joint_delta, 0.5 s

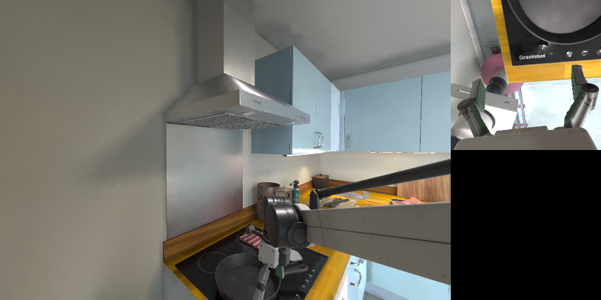R joints 22 -3 112 4 89 133, 465 -155 138, 5 5 -100, 43 -90 -3, 126. Torso joints 238. Base. Camera 63 164 569, 92 -40 -2, -40 -92 0

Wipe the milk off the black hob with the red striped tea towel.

R500499500500499500500 B526509495
